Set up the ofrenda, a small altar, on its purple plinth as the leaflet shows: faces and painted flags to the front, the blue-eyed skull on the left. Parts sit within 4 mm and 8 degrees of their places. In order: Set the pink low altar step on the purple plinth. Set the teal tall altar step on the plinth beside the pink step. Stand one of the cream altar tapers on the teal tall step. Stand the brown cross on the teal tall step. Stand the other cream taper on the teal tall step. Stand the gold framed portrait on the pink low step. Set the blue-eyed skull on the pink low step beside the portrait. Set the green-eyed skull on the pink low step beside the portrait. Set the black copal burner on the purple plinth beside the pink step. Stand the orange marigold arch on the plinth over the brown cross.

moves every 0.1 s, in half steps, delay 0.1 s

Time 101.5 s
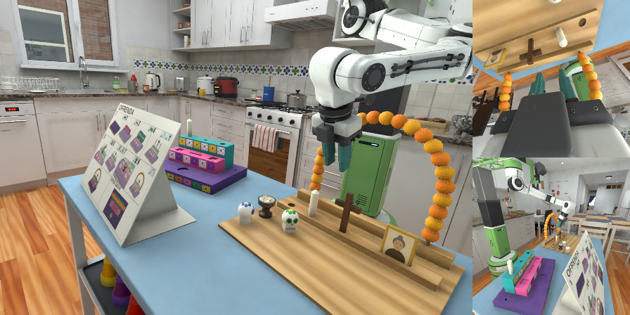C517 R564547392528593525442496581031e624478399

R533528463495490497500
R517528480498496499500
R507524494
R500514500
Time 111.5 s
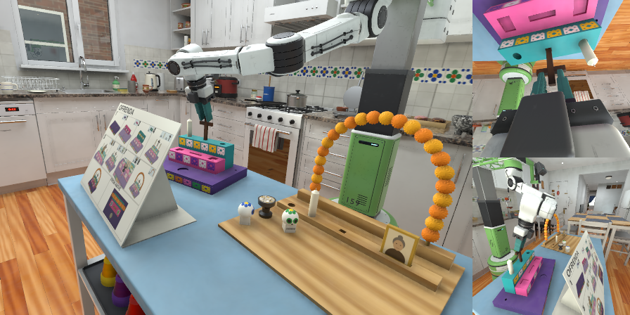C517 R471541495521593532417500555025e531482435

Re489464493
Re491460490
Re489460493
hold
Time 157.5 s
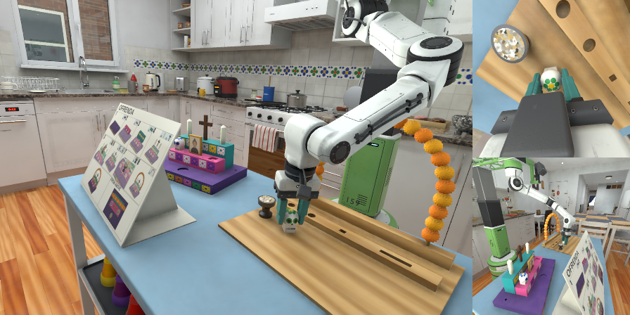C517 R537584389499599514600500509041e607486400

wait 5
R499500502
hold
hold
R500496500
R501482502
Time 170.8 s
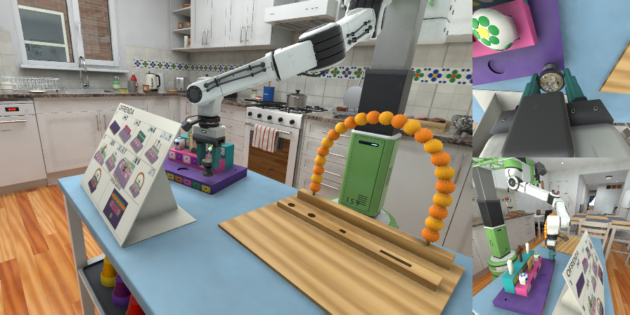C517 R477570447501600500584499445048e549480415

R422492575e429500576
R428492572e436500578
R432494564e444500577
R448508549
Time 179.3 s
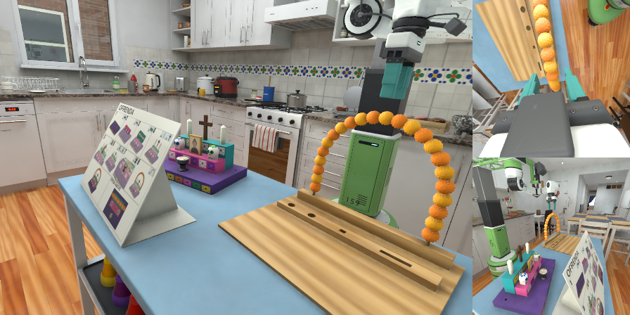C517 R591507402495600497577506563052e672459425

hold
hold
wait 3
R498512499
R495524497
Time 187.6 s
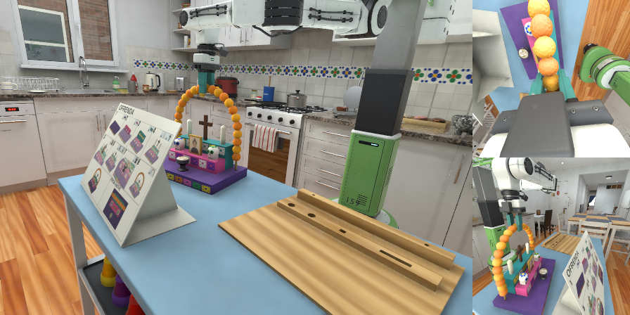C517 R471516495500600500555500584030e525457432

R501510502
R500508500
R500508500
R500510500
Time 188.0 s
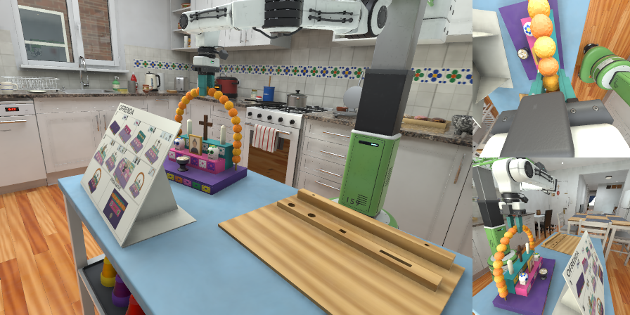C517 R471518495500600500555500584030e525458433

R500510500
R500510500
R502508499
R502510499500498500500
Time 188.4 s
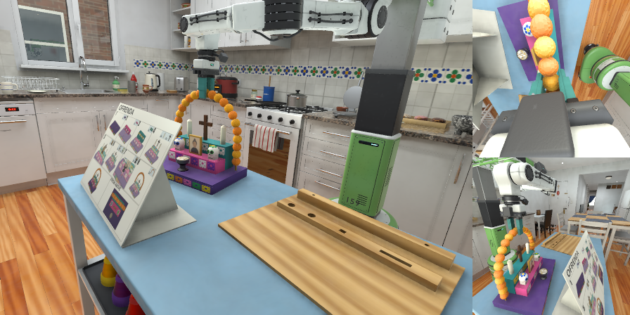C517 R471521495500600500555500584030e525459433

R500510500
R500510500500498500500
R500510500
hold
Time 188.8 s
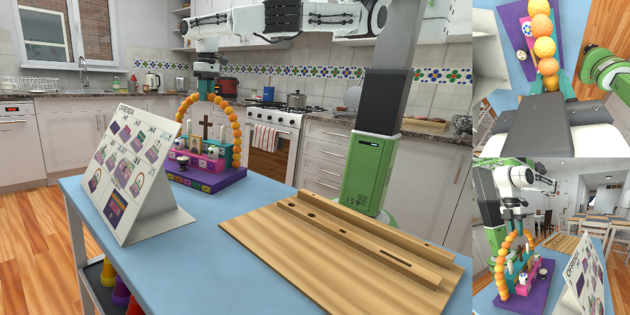C517 R471523495500600500554500584030e525461433

R500502500
R500498500
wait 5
R501500502500498500510
R501500502500498500507
hold
R500500500
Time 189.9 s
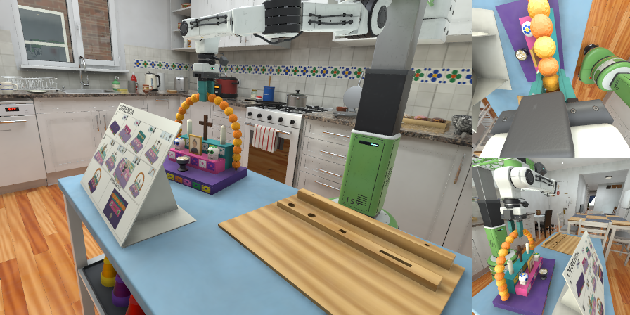C517 R471523495500600500554500584030e525461433

hold
hold
hold
hold
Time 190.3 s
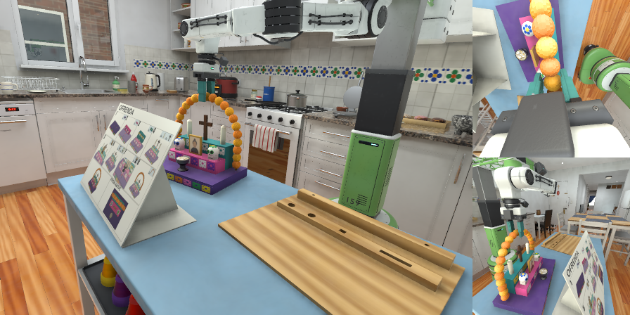C517 R471523495500600500553500585037e525461433

hold
hold
hold
hold
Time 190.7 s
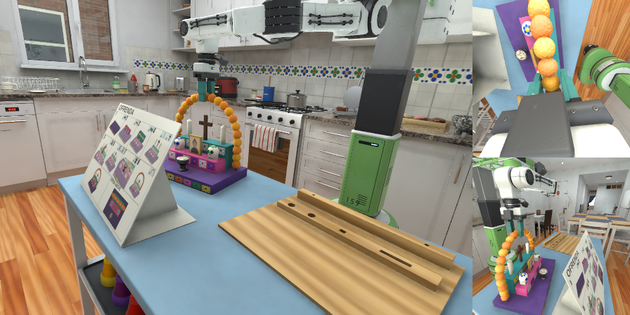C517 R471523495500600500553500585037e525461433

hold
hold
R500488500
R500476500
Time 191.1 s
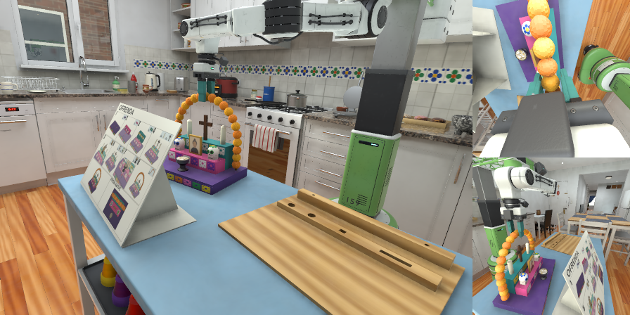C517 R471523495500600500553500585037e526461433

R500470500
R500470500
R500462500
R501452502500500500533
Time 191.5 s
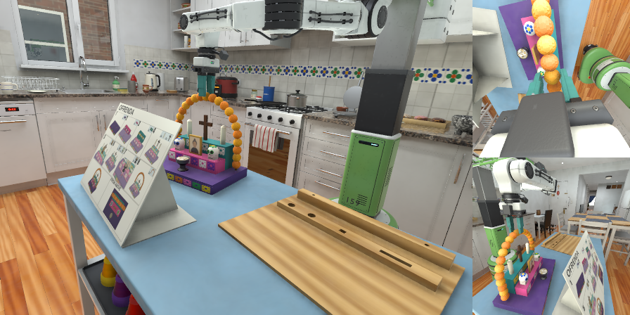C517 R471519495500600500553500585037e525459432

R506438505
R512428511e496458501
R526432524
R538446537
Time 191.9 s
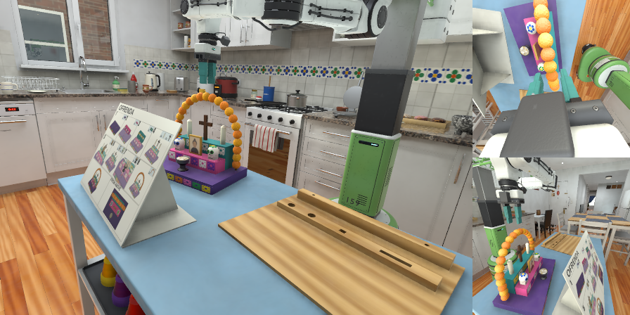C517 R472505496500600500553500585037e525452432

R544466541
R541478540
R534488531
R525492520
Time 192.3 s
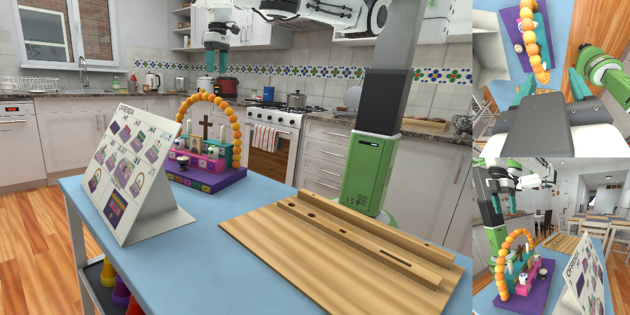C517 R480497504500600500553500585070e523448434

R511496509
hold
R501500502
hold
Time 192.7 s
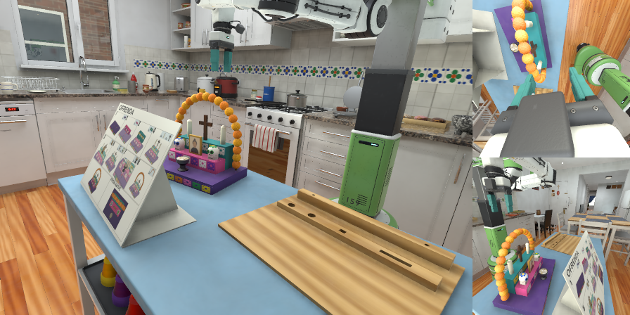C517 R483496507500600500553500585070e523448435

hold
hold
hold
hold
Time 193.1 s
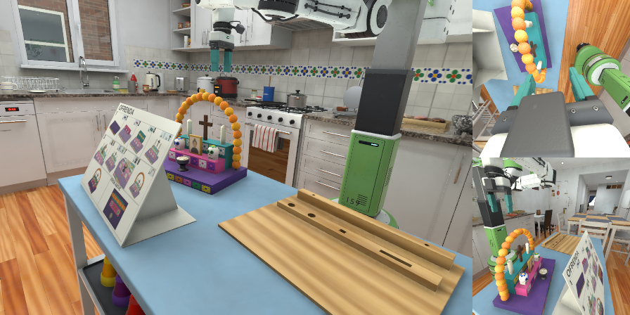C517 R484496507500600500553500585070e523448435

hold
hold
hold
hold
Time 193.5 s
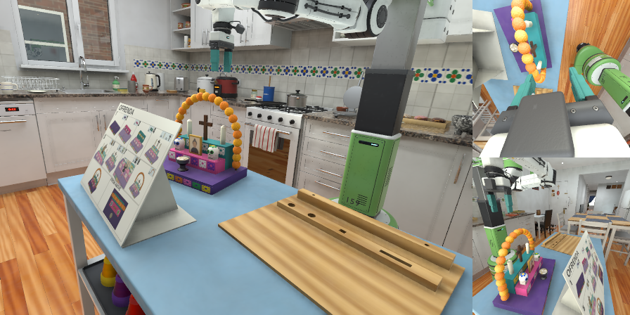C517 R483496507500600500553500585070e523448435

done
